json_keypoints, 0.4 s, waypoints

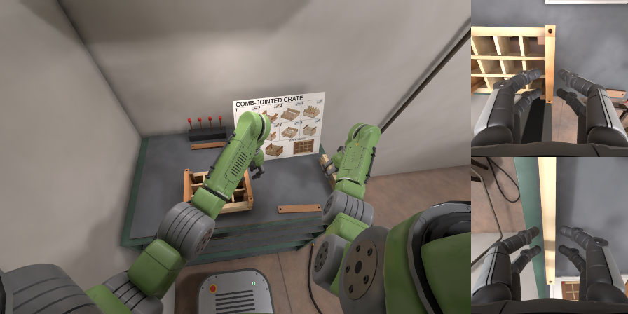R 495 -494 58, 0 0 -100, -2 100 0, 30, tips 18 -23 146, 18 23 146, -18 23 147, -18 -23 146. L 474 -96 165, 1 1 -100, 3 -100 -1, 24, tips 18 20 147, 18 -20 146, -18 -20 147, -18 20 146. Base. Head -6 54. Camera 107 -11 791, 58 -6 -81, -11 -99 0
{"right": {"points": [494.7, -493.8, 177.8, 495.0, -519.0, 57.8, 494.1, -468.8, 57.8], "thumb": [18.0, -23.3, 146.1], "index": [18.4, 22.8, 146.2], "middle": [-18.4, 23.0, 146.8], "ring": [-18.4, -23.1, 146.5]}, "left": {"points": [472.7, -96.8, 285.2, 474.3, -117.6, 165.0, 473.1, -73.4, 165.5], "thumb": [18.4, 20.0, 146.7], "index": [18.4, -20.2, 146.4], "middle": [-18.4, -20.1, 146.6], "ring": [-18.4, 20.1, 146.5]}, "base": [0.0, 0.0, 0.000], "head": [-0.106, 0.943]}

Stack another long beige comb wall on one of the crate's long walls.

{"right": {"points": [494.1, -493.6, 177.5, 494.6, -515.3, 57.5, 493.9, -472.4, 57.4], "thumb": [18.0, -19.3, 146.1], "index": [18.4, 18.8, 146.2], "middle": [-18.4, 17.0, 146.8], "ring": [-18.4, -18.1, 146.5]}, "left": {"points": [472.5, -96.8, 285.3, 474.1, -117.5, 165.1, 473.0, -73.4, 165.5], "index": [18.4, -19.3, 146.2], "middle": [-18.4, -20.0, 146.6], "ring": [-18.4, 20.0, 146.5]}, "head": [-0.104, 0.943]}
